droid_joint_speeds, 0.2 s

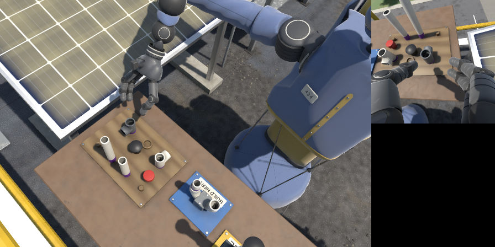R joints 70 78 -40 129 -80 -6 -131, 688 -416 94, 63 22 -75, 8 -97 -22, 73, tips 0 -48 176, 15 47 178, -15 47 178. Torso joints 461. Base. Camera 946 71 939, -36 -33 -87, -77 63 8

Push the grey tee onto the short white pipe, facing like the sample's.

[0.06, -0.13, -0.01, -0.03, -0.12, -0.02, -0.02, 0.52, 0.000, 0.000, 0.000, 0.000, 0.000, 0.000, 0.000, 0.000, 0.000, 0.000, 0.000, 0.000, 0.00]
